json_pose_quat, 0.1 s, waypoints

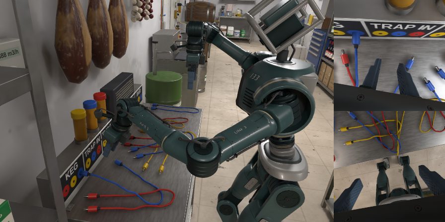R 352 -15 319, 0 0 -100, 0 -100 0, 110. L 613 257 118, 40 -9 -91, -22 -98 0, 32. Base. Camera 273 1003 647, 16 -90 -42, -98 -19 3
{"right": {"position": [0.352, -0.015, 0.319], "rotation": [0.000, -1.000, 0.000, 0.000], "gripper": 0.110}, "left": {"position": [0.613, 0.257, 0.118], "rotation": [0.021, 0.972, -0.107, 0.210], "gripper": 0.032}, "base": [0.000, 0.000, 0.000]}

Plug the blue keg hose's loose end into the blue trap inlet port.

{"right": {"position": [0.352, -0.015, 0.320]}, "left": {"position": [0.609, 0.212, 0.102], "rotation": [0.036, 0.963, -0.170, 0.204]}}
